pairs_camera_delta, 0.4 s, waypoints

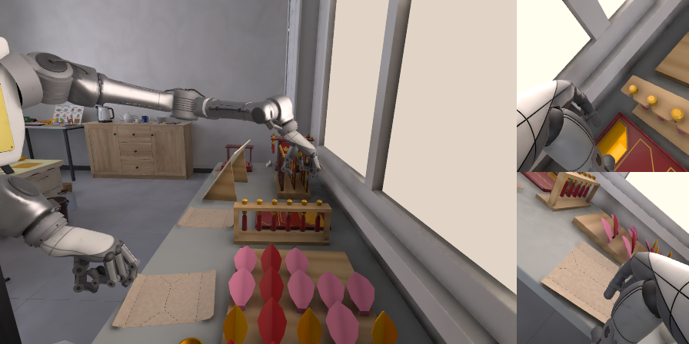R -291 227 521, 10 95 28, 99 -13 8, 26, tips 15 21 122, 17 80 124, 7 47 80, -11 44 72. L 131 16 860, -13 94 32, -94 -22 25, 26, tips 15 -21 122, 16 -81 124, 7 -47 80, -11 -43 72. Base. Camera 412, 2 -96 -27

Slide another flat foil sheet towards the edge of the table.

R: position x=-1 y=+8 z=-5 rotation rx=+0.0 ry=+0.1 rz=+0.1 grip=+1 thumb thumb_x=+0 thumb_y=+0 thumb_z=+0 index index_x=+0 index_y=+0 index_z=+0 middle middle_x=+0 middle_y=+0 middle_z=-1 ring ring_x=+0 ring_y=+1 ring_z=-1 | L: position x=-75 y=+21 z=-72 rotation rx=+0.0 ry=+10.1 rz=+4.3 grip=+1 thumb thumb_x=+0 thumb_y=+0 thumb_z=+0 index index_x=+0 index_y=+0 index_z=+0 middle middle_x=+0 middle_y=+0 middle_z=+0 ring ring_x=+0 ring_y=+0 ring_z=+0 | base forward=+0 left=+0 turn_left=+0.0
